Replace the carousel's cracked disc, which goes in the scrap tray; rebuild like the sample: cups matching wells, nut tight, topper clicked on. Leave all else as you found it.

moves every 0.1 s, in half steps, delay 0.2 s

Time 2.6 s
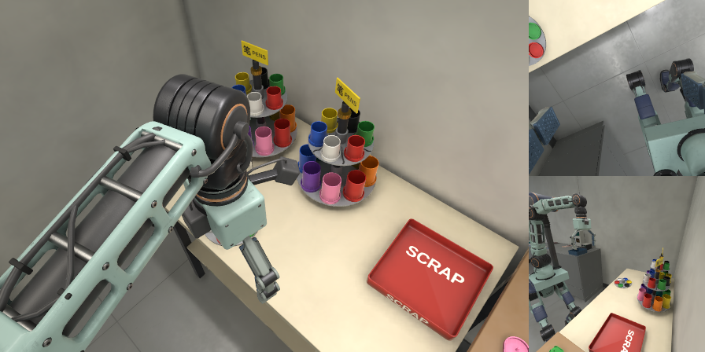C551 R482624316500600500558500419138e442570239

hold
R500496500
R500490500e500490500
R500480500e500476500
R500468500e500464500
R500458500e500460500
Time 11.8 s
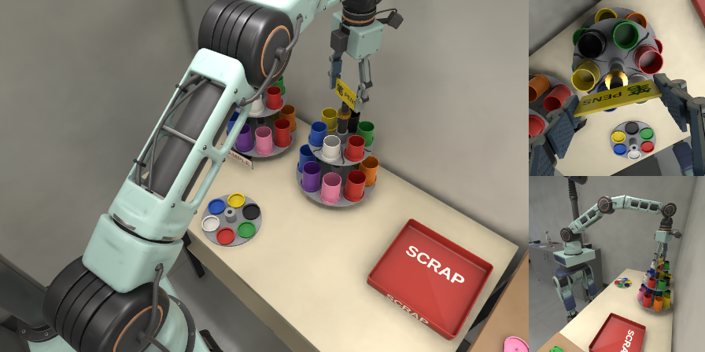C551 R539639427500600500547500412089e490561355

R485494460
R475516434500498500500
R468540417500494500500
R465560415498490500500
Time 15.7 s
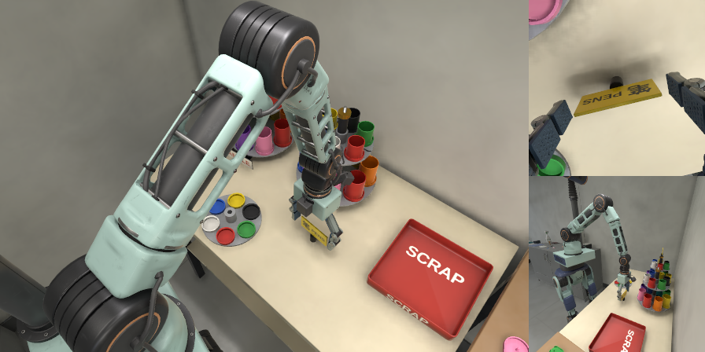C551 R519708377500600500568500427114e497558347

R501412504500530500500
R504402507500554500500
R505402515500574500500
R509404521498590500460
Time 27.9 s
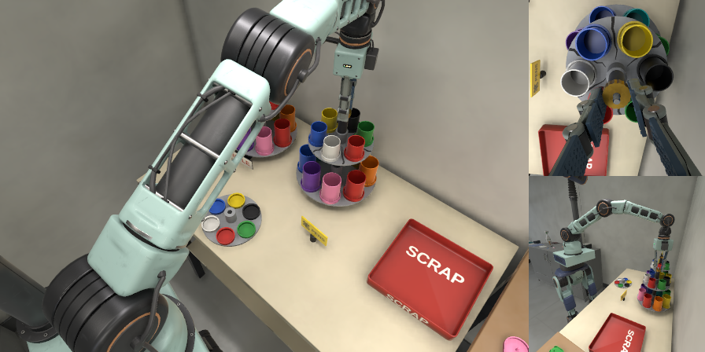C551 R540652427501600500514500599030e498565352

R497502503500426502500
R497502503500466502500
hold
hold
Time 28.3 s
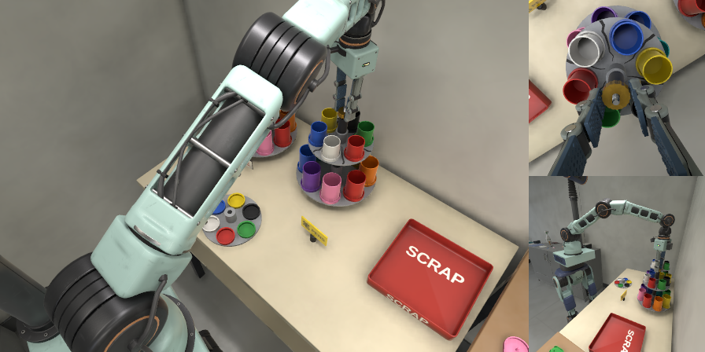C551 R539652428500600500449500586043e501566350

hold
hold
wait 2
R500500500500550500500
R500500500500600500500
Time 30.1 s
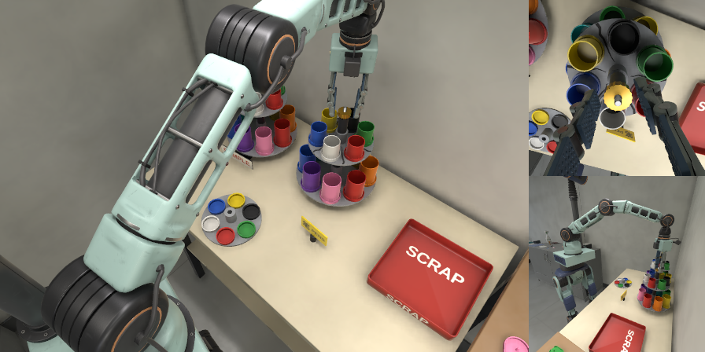C551 R539652428500600500593500463045e491564357

R500500500500618498500
R500498500500620500500
R500500500500620500500
R502500500500618500500
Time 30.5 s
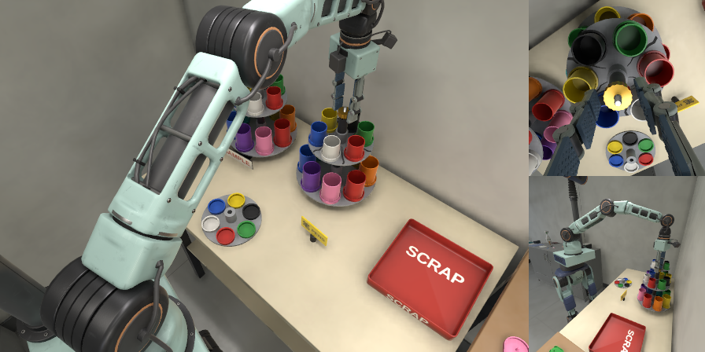C551 R539652428500600500529500404045e488565359

R500500500500620500500
R500500500500620498500
R500500500500620498500
R500500498500620500500
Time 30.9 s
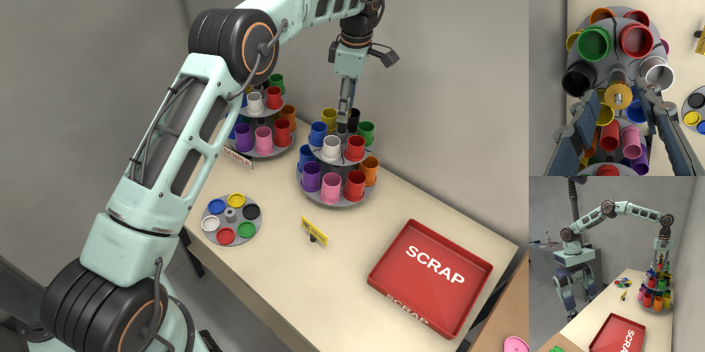C551 R539652428500600500444500417045e485566361

R500500498500620500500
R502500500500612498473
R500500502500570498500
R500500500500532500500
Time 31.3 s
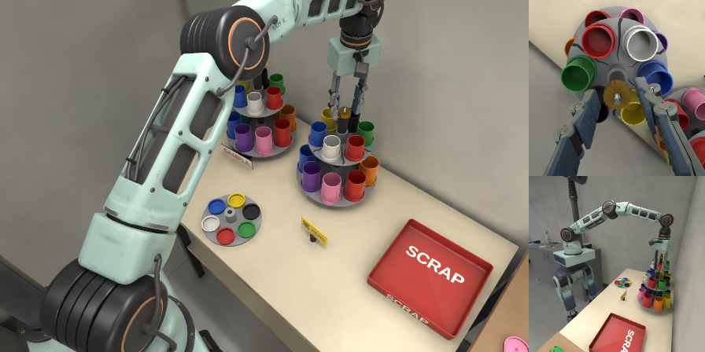C551 R539652428500600500400500492045e481567364

hold
hold
hold
R502500500500500500500
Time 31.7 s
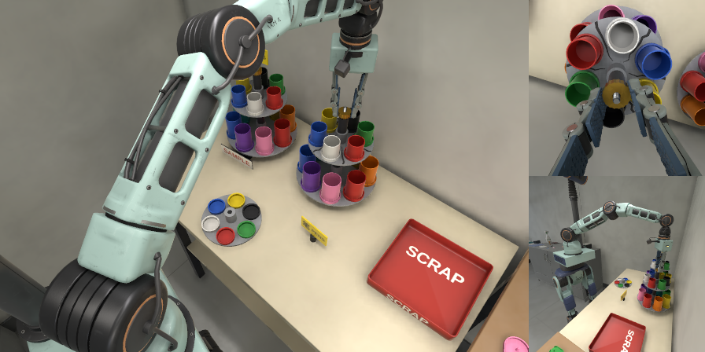C551 R539652428500600500401500516030e481567364

hold
hold
R502500500500450500500e500500500
R500500500500400500500
R502500500500382500500
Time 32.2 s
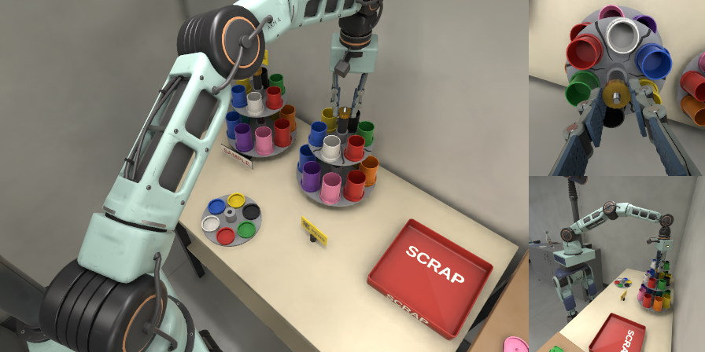C551 R539652428500600500401500511030e481567364

R502500500500380500500
R502500500500382500500
R502500500500380502500
R502500500500382502500
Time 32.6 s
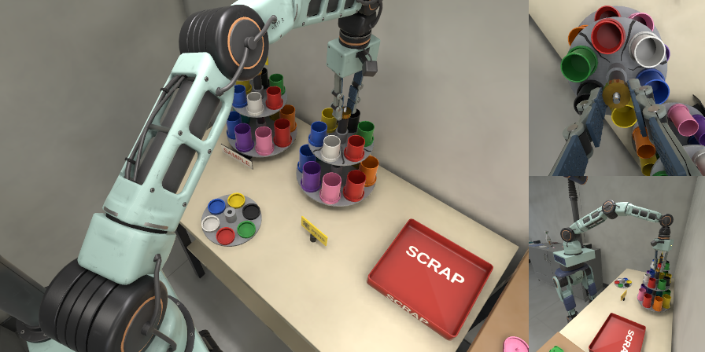C551 R539652428500600500428500431030e484565362

R502500502500380500500
R502500502500380500500
R502500502500378500500
R503502503500380500500
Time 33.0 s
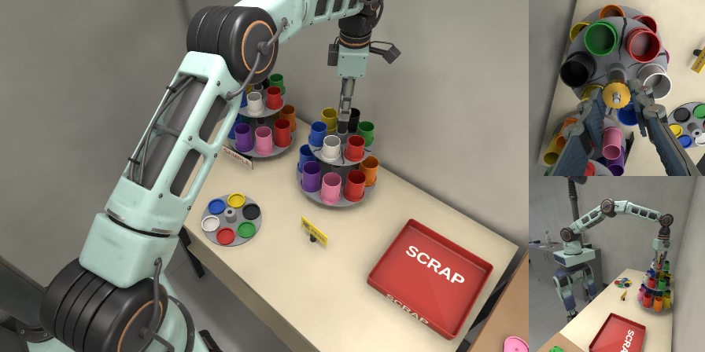C551 R539652428500600500497500400030e486564360

R503502503500380500500
R501502504500382500500
R501502504500380500500
R501502504500378500500
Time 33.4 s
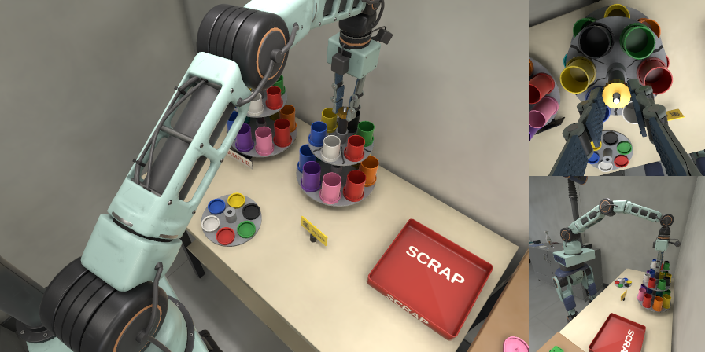C551 R539651427500600500583500444030e491564356

R499502504500382502500
R499502506500382502500
R499502504500382502500
R497502505500380502500
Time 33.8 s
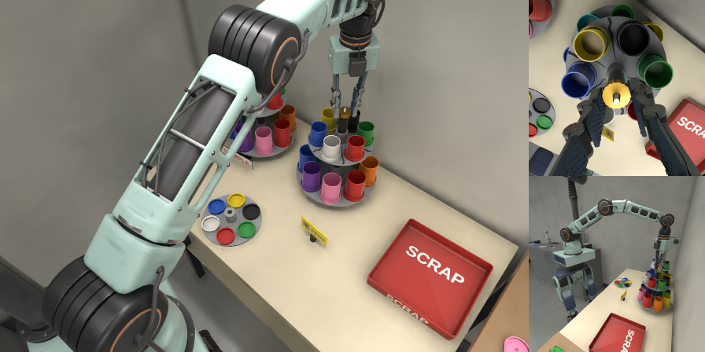C551 R539651427500600499595500531030e495564354

R497502505500380502500
R497502505500382502500
R497502505500382502500
R495502503500382502500
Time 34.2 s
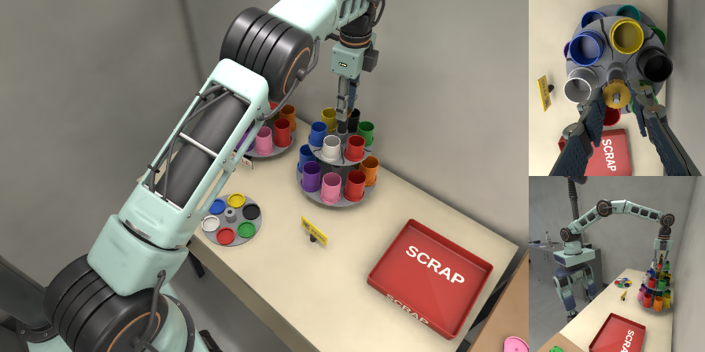C551 R540651427501600500535500594030e498565352

R495502503498388502515
R495502503498424502500
R498500502500470502500
R502500500500492502500
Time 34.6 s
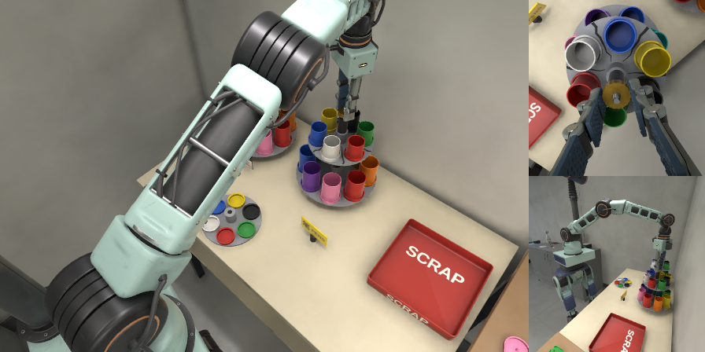C551 R539651428501600500455501589037e501566350

hold
R498502500500500500500
hold
hold
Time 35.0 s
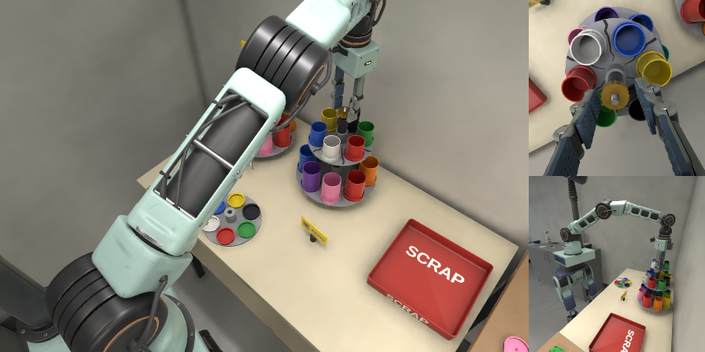C551 R539651428500600500448500586045e501567350

R502500500500550500500
R502500500500600500500
R500500500500618500500
R498500500500616500500
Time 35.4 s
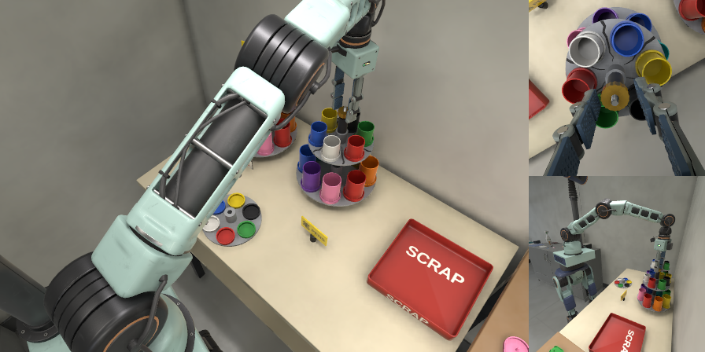C551 R539651428500600500472500596045e500566351

R500500500500620500500
R500498500500620500500
R500500500498618498500
R500500500498620498500
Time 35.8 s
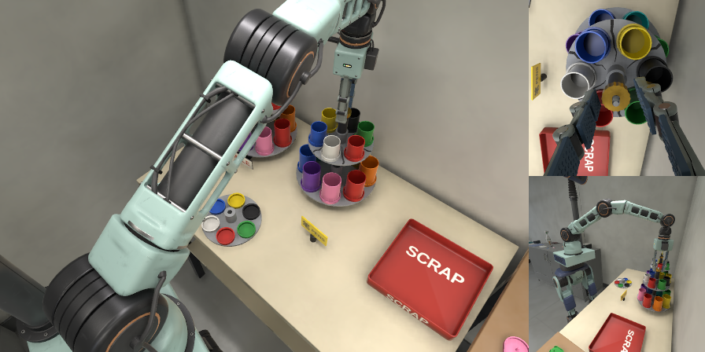C551 R539651428500600500556500583045e497565353

R500500500500618500500
R502500500500618500500
R502500498500620500500e479500515
R498502500500618500500
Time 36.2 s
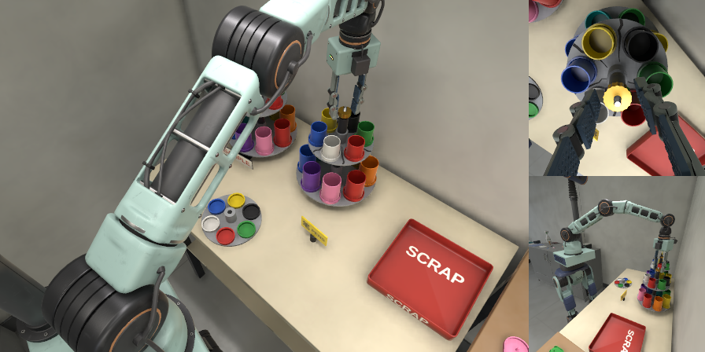C551 R539651428500600500600500507045e493565355

R500498500500620498500
R502500500500618498500
R500500500500618500500
R500500500500616500500
